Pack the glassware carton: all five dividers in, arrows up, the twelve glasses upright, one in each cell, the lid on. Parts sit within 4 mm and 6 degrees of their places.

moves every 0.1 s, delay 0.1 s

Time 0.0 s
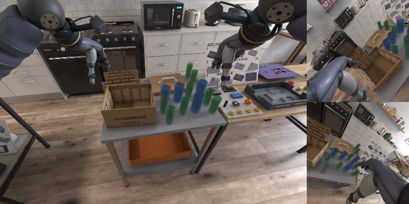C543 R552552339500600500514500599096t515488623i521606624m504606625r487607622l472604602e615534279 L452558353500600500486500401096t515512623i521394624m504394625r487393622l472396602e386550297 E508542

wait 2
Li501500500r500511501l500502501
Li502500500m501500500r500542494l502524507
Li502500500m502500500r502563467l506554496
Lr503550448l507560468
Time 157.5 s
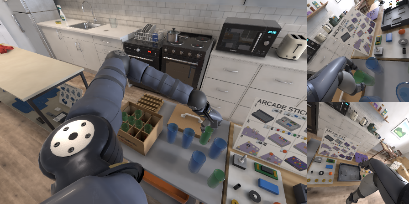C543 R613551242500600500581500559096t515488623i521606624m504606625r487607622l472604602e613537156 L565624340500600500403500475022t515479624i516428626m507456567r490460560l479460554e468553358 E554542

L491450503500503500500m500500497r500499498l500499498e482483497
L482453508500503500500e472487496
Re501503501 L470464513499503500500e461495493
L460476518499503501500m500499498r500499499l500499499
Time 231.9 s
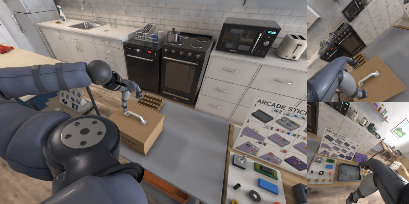C543 R613551242500600500581500559096t515488623i521606624m504606625r487607622l472604602e613537157 L476597355500600501448501414080t515501624i524406625m507405625r490460566l479461559e392541296 E554542

hold
hold
R500501499
R500505500e500505500 L500499500e500504501
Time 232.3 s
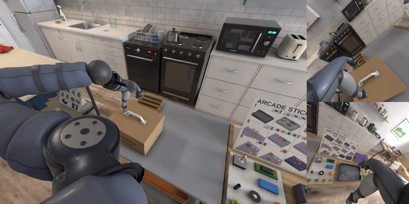C543 R613551242500600500581500559096t515488623i521606624m504606625r487607622l472604602e613537157 L476597355500600501448500414080t515501624i524406625m507405625r490460566l479461559e392541296 E554542

R500509500e500510500 Le500509500
R500513500e500514500 Le501513499
R500516500e500516500 Le501516499
R500517500e500517500 Le501516500
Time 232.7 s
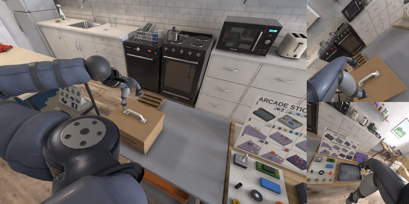C543 R613551241500600500581500559096t515488623i521606624m504606625r487607622l472604602e613537156 L476593355500600501448500414080t515501624i524406625m507405625r490460566l479461559e392540296 E554542

R500516500e500517500 Le501516500
R500514500e500515500 L500500500e501514501
R500511500e500511500 L500501501e501510502
R500506500e500506500 Le501505502
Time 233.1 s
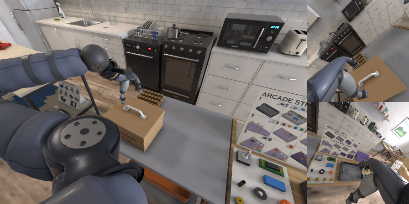C543 R613551242500600500581500559096t515488623i521606624m504606625r487607622l472604602e613537156 L476586355500600501448500414080t515501624i524406625m507405625r490460566l479461559e392540296 E554542

hold
hold
L500500499
hold
hold
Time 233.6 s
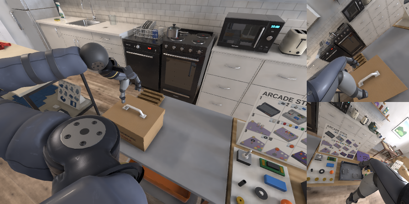C543 R613551242500600500581500559096t515488623i521606624m504606625r487607622l472604602e613538156 L476585355500600501448500414080t515501624i524406625m507405625r490460566l479461559e393541296 E554542

L501493495
L501487491
L500489492
L500495495
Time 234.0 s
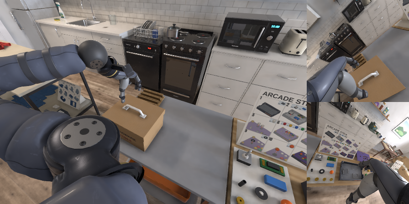C543 R613551241500600500581500559096t515488623i521606624m504606625r487607622l472604602e613538156 L476582353500600501448501414080t515501624i524406625m507405625r490460566l479461559e392540295 E554542

hold
hold
L500500501
hold
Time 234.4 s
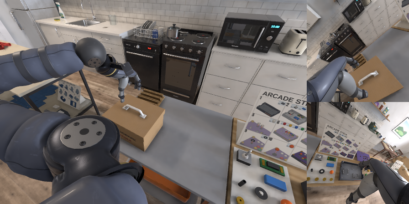C543 R613551241500600500581500559096t515488623i521606624m504606625r487607622l472604602e613538156 L476581352500600501448501414080t515501624i524406625m507405625r490460566l479461559e392540294 E554542

hold
hold
hold
hold
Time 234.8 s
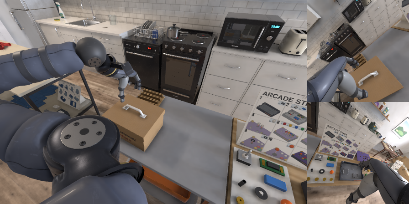C543 R613551242500600500581500559096t515488623i521606624m504606625r487607622l472604602e613538156 L476581352500600501448500414080t515501624i524406625m507405625r490460566l479461559e392540295 E554542

hold
hold
hold
hold
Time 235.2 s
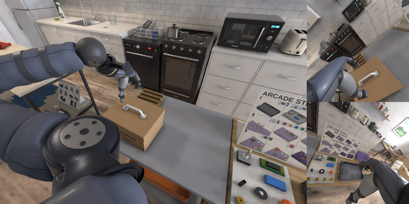C543 R613551241500600500581500559096t515488623i521606624m504606625r487607622l472604602e613538156 L476581352500600501448500414080t515501624i524406625m507405625r490460566l479461559e392540294 E554542

hold
hold
hold
hold
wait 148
done
